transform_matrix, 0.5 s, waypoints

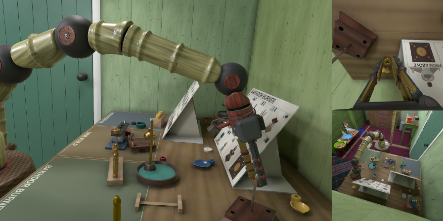R 911 -99 76, 39 0 -92, -3 100 -1, 28. Base. Camera 658 -678 374, -2 97 -22, 100 3 6
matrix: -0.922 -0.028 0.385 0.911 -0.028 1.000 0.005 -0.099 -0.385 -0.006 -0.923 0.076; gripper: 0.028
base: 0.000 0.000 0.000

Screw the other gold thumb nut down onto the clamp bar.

matrix: -0.893 -0.332 0.304 0.858 -0.322 0.943 0.085 -0.066 -0.315 -0.022 -0.949 0.235; gripper: 0.016
